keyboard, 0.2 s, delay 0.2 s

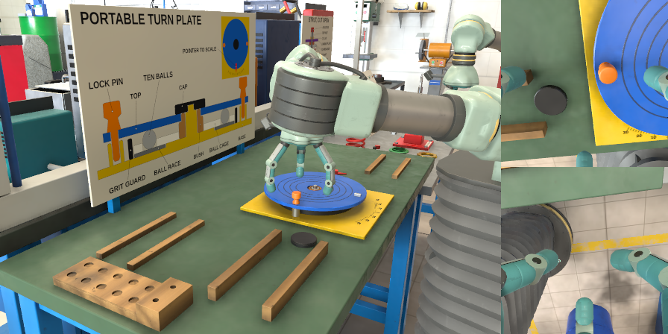R 599 254 1254, 0 100 0, 92 0 39, 54, tips 0 -35 147, 30 17 147, -30 17 147. L 107 319 875, 0 100 1, 12 -1 99, 115, tips 0 66 147, 56 -32 147, -56 -32 146. Base. Camera 424, 0 31 95, 100 -1 0

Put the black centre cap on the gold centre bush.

L> d1 f25 s14 q2 x31 thumb 0 -5 0 index -6 4 0 middle 6 4 0
